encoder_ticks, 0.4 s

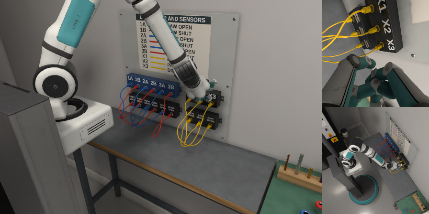R joints 38 24 126 -76 -27 116, 562 -254 1193, 70 1 -72, 24 -95 22, 20, tips 0 -13 144, -14 4 120, 15 22 108, -9 11 147, 20 7 92. Torso joints 933. Base. Camera -322 -642 1646, 73 51 -46, 56 -83 -4
2482,2321,3483,1187,1742,3363,20,0,-13,144,-14,4,120,15,22,108,-9,11,147,20,7,92,933,0,0,2048

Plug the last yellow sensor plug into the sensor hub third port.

2553,2207,3593,1172,1685,3338,21,0,-14,145,-15,5,118,16,22,108,-9,11,147,20,7,93,933,0,0,2048
